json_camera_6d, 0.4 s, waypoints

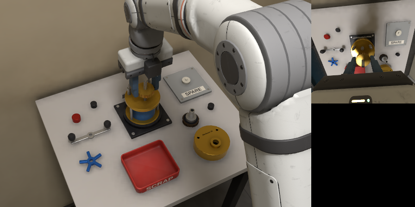R -25 -38 863, -3 64 77, 89 -33 31, 42. Camera 763, 3 -64 -77
{"arm": {"position": [-0.025, -0.038, 0.863], "rotation": [-0.458, -0.694, 0.555, 0.889, -0.335, 0.314], "gripper": 0.042}}

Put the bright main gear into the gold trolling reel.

{"arm": {"position": [-0.026, -0.018, 0.887], "rotation": [-0.458, -0.694, 0.556, 0.889, -0.335, 0.314], "gripper": 0.032}}
